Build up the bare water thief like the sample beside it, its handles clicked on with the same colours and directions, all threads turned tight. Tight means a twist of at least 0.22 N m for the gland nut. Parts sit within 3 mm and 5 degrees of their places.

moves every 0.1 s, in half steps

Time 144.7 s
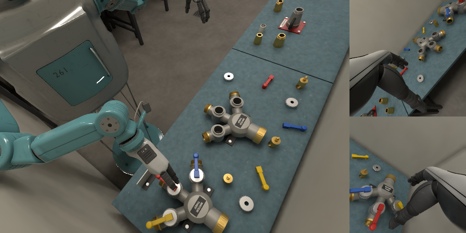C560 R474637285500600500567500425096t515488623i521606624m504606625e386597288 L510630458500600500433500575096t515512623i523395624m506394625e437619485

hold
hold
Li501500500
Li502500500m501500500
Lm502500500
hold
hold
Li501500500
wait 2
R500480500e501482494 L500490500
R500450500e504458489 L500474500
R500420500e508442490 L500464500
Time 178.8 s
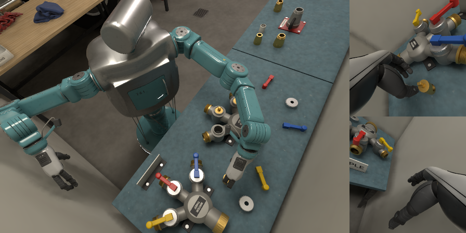C560 R384660291500600500547500412096t515488623i521606624m504606625e317642347 L532689289500600500547500588033t515477624i524429625m506430625e544651379

L500522498500502502500t500494500i500505500m500505500
L500542498
L498554498t500494500i500505500
L500550500t500495500i500505500m500505500
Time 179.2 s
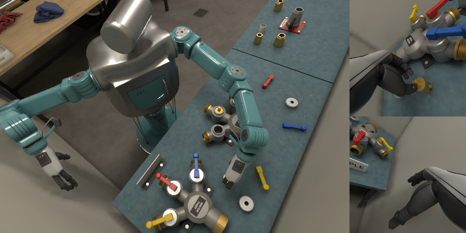C560 R384660291500600500547500412096t515488623i521606624m504606625e317642347 L532697289499600500548500588022t515471625i524434625m506434625e543655379

L500542500t500496500i500505500m500505500
L500530500t500496500i500505500m500505500
L500516500t500495500i500505500m500505500
Lt500495500i500505500m500505500
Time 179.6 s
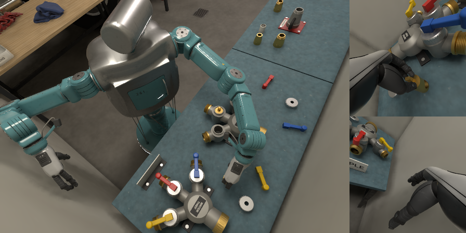C560 R384660291500600500547500412096t515488623i521606624m504606625e317642347 L532703289499600500548500588011t515467625i524441626m506441625e542658379

Lt500501500i500505500m500505500
L500502500i500506500m500505500
Li500500499m500505500
Lt501493498i499502499m500501499
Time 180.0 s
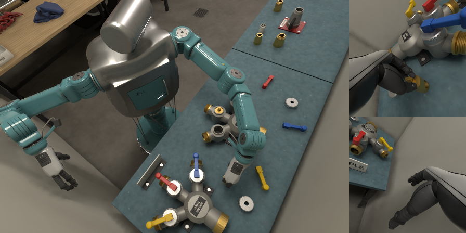C560 R384660291500600500547500412096t515488623i521606624m504606625e317642347 L532703289499600500548500588009t515468625i524444625m506445626e542658379

Lt501485496i499504498m500502498
Lt501484495i499506498m500503497
Lt501487496i498507497m500505497
hold
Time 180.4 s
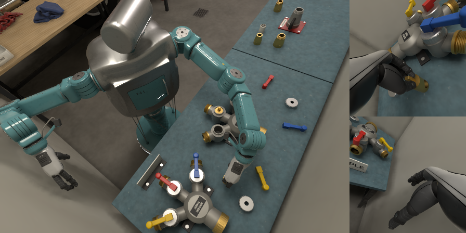C560 R384660291500600500547500412096t515488623i521606624m504606625e317642347 L532703289499600500548500588006t515465624i524443625m506444625e542659379

Li498507498
hold
hold
L498500498
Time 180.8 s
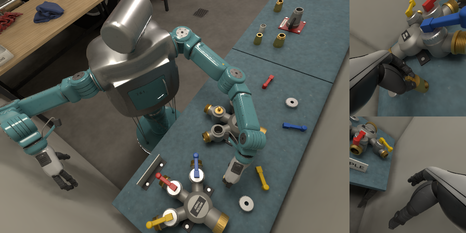C560 R384660291500600500547500412096t515488623i521606624m504606625e317642347 L532703289499600500548500588006t515465624i524443626m506444625e542658379

hold
L500500498
L500500498
hold
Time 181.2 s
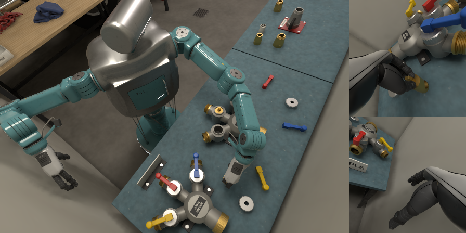C560 R384660291500600500547500412096t515488623i521606624m504606625e317642347 L532703288499600500548500588006t515465624i524443626m506444625e542658379

hold
L499470504500496500500
L499440515500490500500e529470520
L498422537498474500500i499508497m499506497
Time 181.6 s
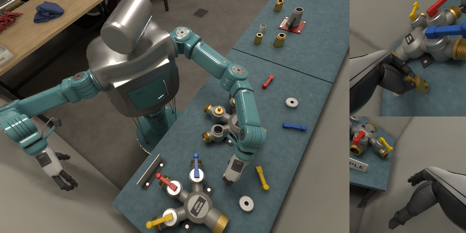C560 R384660290500600500547500412096t515488623i521606624m504606625e317643347 L532695290500600500543500590006t515465624i524443626m506444625e545656381

L496426562500460500500t502486496i498509497
L496432581500448500500t502483494i498510496m499508496
L493440596500436500500m500507497
L489450607500428502500
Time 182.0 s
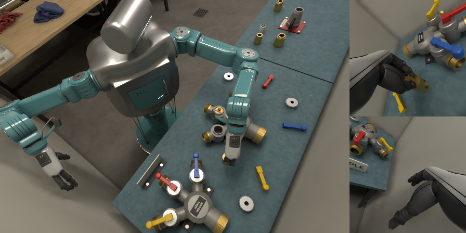C560 R384660291500600500547500412096t515488623i521606624m504606625e317643347 L531684305500600500510500599005t515464624i524443626m506445625e558650397

L489460613500424502500
L489468613500424502500
L489478613502424502500
L491488603502428502500
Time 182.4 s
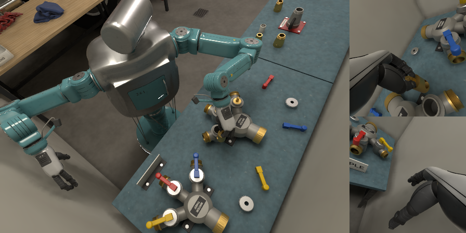C560 R384660291500600500547500412096t515488623i521606624m504606625e317643347 L529677332500600499451501587005t515464624i525443626m506445625e563646408

L493504579502444500500e502488508
L495510552502464500500
L496508526502482502500
hold
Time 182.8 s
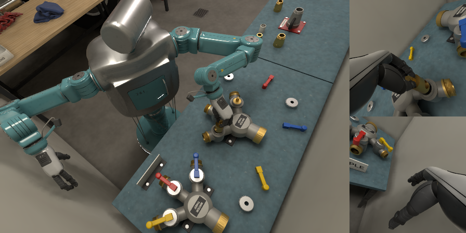C560 R384660291500600500547500412096t515488623i521606624m504606625e317642347 L528679342499600499433500574005t515464624i525443626m506445625e564645410

L500498498502500500500
L500496498
hold
L498500500
L498504502
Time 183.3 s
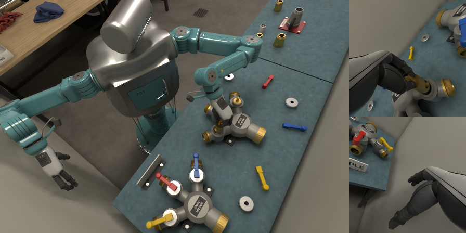C560 R384660291500600500547500412096t515488623i521606624m504606625e317642347 L528679341500600500433500574005t515464624i525443626m506445625e564645410

L498506502
L500506502
L500510502
L500514502t503484495i497510496
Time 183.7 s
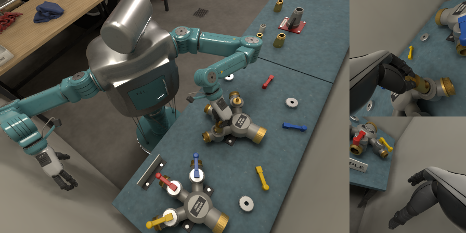C560 R384660291500600500547500412096t515488623i521606624m504606625e317642347 L528680342500600500433500574005t515464624i525443626m506445625e564646410

L500510500
hold
L498498500
hold
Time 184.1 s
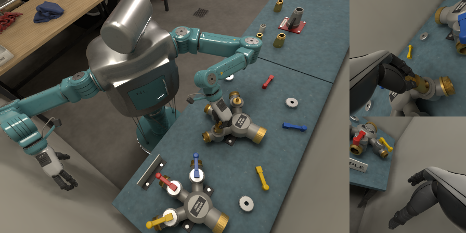C560 R384660291500600500547500412096t515488623i521606624m504606625e317642347 L528683342500600500433500574005t516464624i524443626m506445625e564647410

L500498500
L500504500
L498518500
L497532503
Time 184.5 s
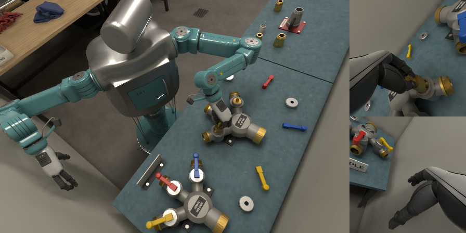C560 R384660291500600500547500412096t515488623i521606624m504606625e317642347 L528684342500600500433500574005t516464624i524443626m506445625e564648410

L498542502
L498542502
L498534500
L498524500
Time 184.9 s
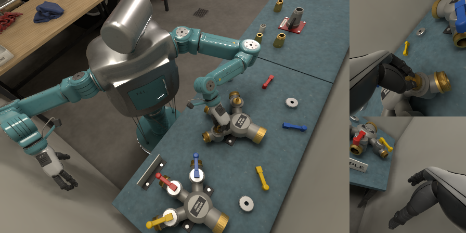C560 R384660291500600500547500412096t515488623i521606624m504606625e317642347 L527693342500600500433500574005t516464625i524443626m506445625e564653411

L500514500t501484494i498511496
hold
L500500500
hold
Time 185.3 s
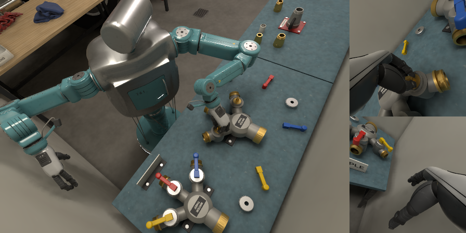C560 R384660291500600500547500412096t515488623i521606624m504606625e317642347 L528695342500600500433500574005t516464624i524443626m506445625e564654412

hold
L500500500t500490497i498507498m500504498
L500500500502498500500t500498500i500501500m500501500
Lt500501500i500499500m500499500
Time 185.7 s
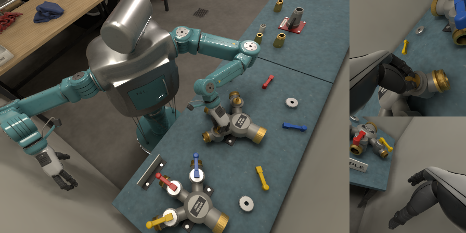C560 R384660291500600500547500412096t515488623i521606624m504606625e317642347 L527695342500600500432500574006t515465625i524443626m506445625e564654411

Lt500501500i500498500m500498500
Lt500501500i500497500m500497500
Lt500502500i500497500m500497500
Lt500507499i500493499m500491500
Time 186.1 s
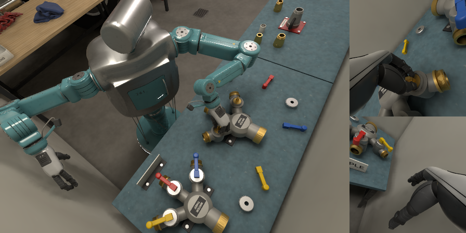C560 R384660291500600500547500412096t515488623i521606624m504606625e317642347 L528695342500600501432500573012t515468625i525439626m506442625e564654411

Lt500507499i499493499
hold
Lt500506500
L498496500t500505500i500497500m500496500
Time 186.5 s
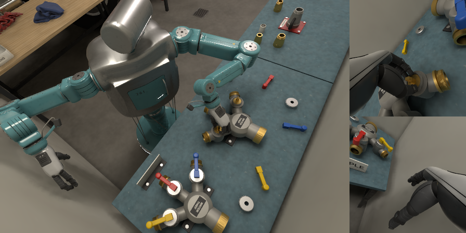C560 R384660291500600500547500412096t515488623i521606624m504606625e317642347 L527695342500600501432500573026t515475624i524433625m506434625e563654411

L500476500t500508500i500490500m500491500
L501452496t500512500i500486500m500486500
L505422478500502500500t500515500i500484500m500483500e498458482
L510406455500504500500t500517500i500484500m500483500e493448469
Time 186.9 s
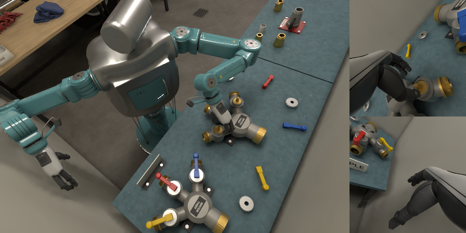C560 R384660291500600500547500412096t515488623i521606624m504606625e317642347 L528683339500600500433500574056t515488624i524417625m506418625e563649409

L518410426500506500500t500513500i500487500m500487500
L524426406500508500500m500492500
L529440393500510500500
L530452387498512500500
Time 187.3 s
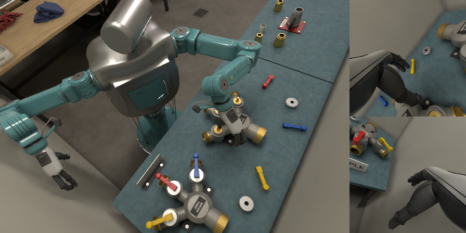C560 R384660291500600500547500412096t515488623i521606624m504606625e317643347 L533668319499600501438499578077t515499624i524407625m506407625e559641398

L529462383498512498500e459474438
L531470382498512498500
L532476380498512498500
L531484384498510498500
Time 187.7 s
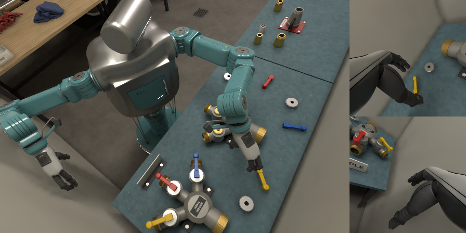C560 R384660291500600500547500412096t515488623i521606624m504606625e317643347 L540662295499600501445498583077t515499624i524407625m506407625e548636384

L525492404498508498500
L517500432498506498500
L510504465
hold
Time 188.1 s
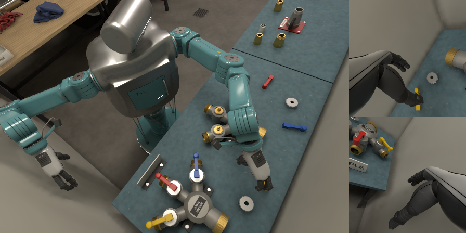C560 R384660291500600500547500412096t515488623i521606624m504606625e317643347 L543661283499600501448499585077t515499624i524407625m506407625e536633373

hold
hold
hold
hold
R500502500 L500502500
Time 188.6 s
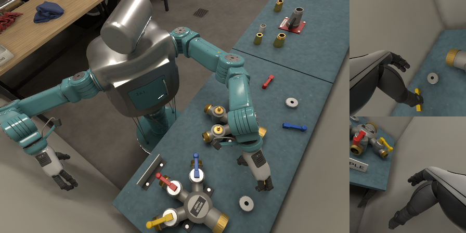C560 R384660291500600500547500412096t515488623i521606624m504606625e317643347 L543661283500600500447500585077t515499624i524407625m506407625e536634373

R500510498e499502504 L502512498e501520496
R502526498e499508506 L502530498e506548488
R502544498e498516511 L502548498502500500500e509572486
R502554498502500500500e497518515 L502556498e511582485
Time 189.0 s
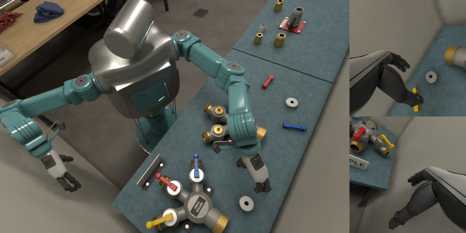C560 R384667290500600501547501411096t515488623i521606624m504606625e316644348 L543669282500600501447499585077t515499624i524407625m506407625e537642372

R500550500e499518515 L500550498e511574485
R500540500e501518512 L500542498e511564487
R500538500e503520512 L500538500e511560487
R500538500e503518512 L500540500e511560487
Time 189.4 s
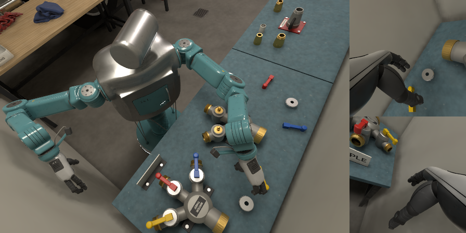C560 R384675290500600501547501412096t515488623i521606624m504606625e316648351 L543677282500600501447499585077t515499624i524407625m506407625e540657369

R500540500e504516516 L500540500e509562488
R500538500e504514518 L500538502e509562486
R500538500e504512520 L500536502e507564484
R498534502e507512521 L500532502e504562483
